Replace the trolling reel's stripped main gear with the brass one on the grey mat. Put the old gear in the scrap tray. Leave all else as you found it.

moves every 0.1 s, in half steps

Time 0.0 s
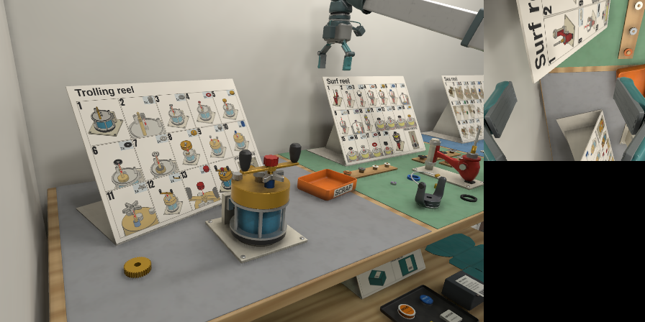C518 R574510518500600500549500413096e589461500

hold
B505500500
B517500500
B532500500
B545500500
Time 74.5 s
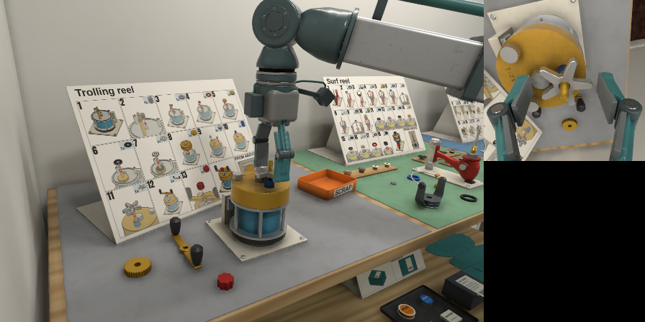C518 R514546381500600500527500404067e537493374

R500500500500626500500
R500500500500626500500
R500500500500626500500
R500500500500626500500
R500500500500626500500
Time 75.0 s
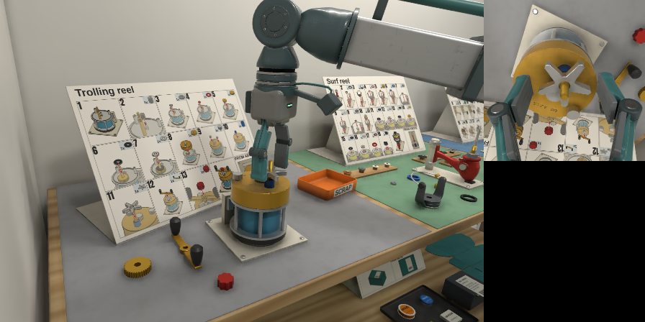C518 R514546381500600500437500422067e537493373

R500500500500626500500
R500500500500604500500
R500500500500564500500
hold
hold
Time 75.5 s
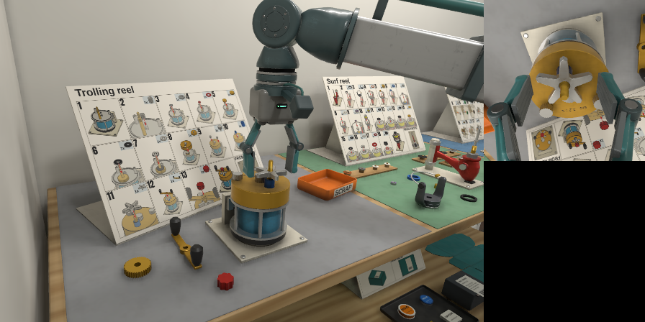C518 R514546381500600500405500468067e537493373

hold
hold
R500500500500500500481
hold
hold
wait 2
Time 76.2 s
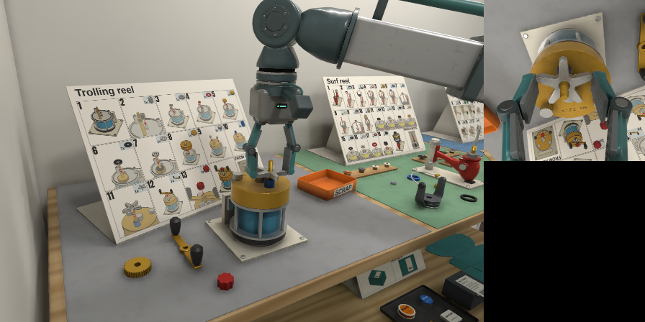C518 R514545381500600500405500468055e537493373

hold
R500502500500492500500
R500502500500454500500
R500502500500410500500
R500502500500378500500
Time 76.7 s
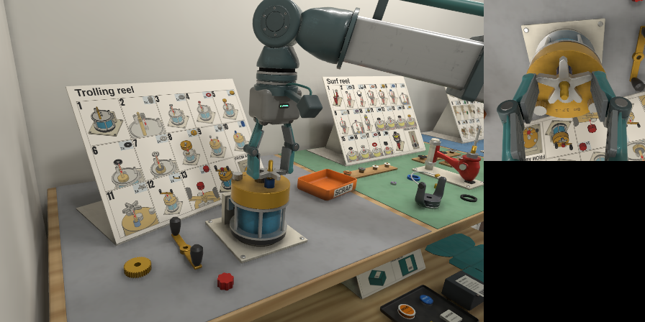C518 R514545381500600500415500447055e537493373

R500502500500366500500
R500502500500364500500
R500502500500362500500
R500502500500362500500
R500502500500362500500
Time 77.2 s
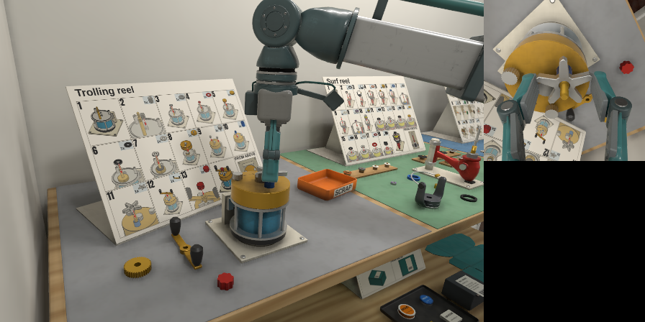C518 R514545381500600500500500400055e537493374

R500502500500362500500
R500502500500362500500
R500502500500362500500
R500502500500362500500
R500502500500362500500
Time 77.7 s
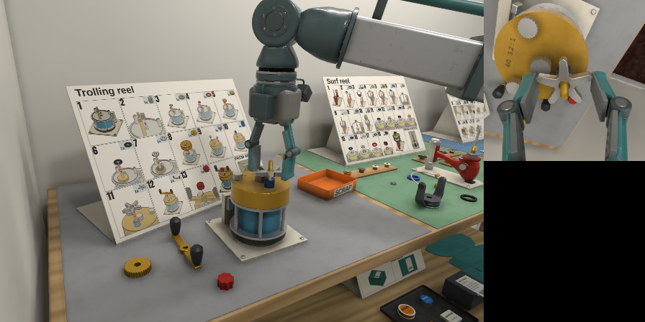C518 R514545381500600500585500448055e537493374

R500502500500362500500
R500502500500360500500
R500502500500360500500
R500502500500362500500
R500502500500368500500
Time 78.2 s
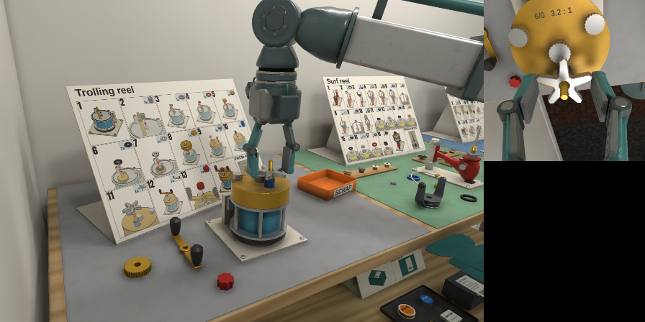C518 R514545381500600500588500547055e537493373

R500502500500402500500
R500502500500442500500
R500498500
R500494500500492500500
hold
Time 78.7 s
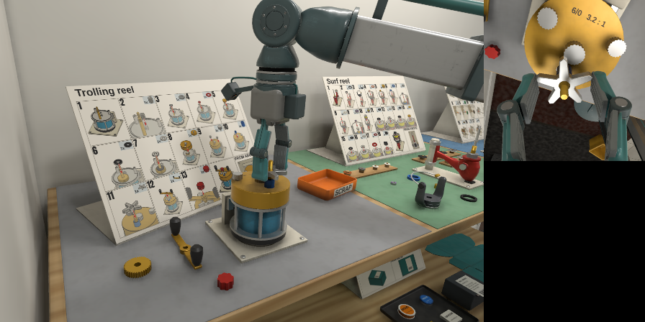C518 R514545381500600500559500581055e537493373

hold
hold
hold
R500492500
R500482500500504500500
R500466500500518500500
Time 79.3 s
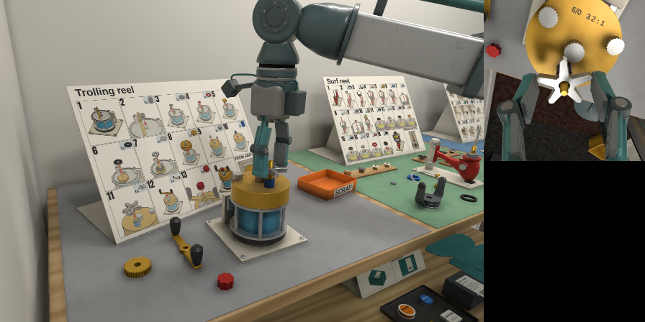C518 R514544381500600500559500581055e537492373

R500452500500540500500
R500448502500572500500
R500454504500598500500
R503470514500618500500
R505486529500628500500
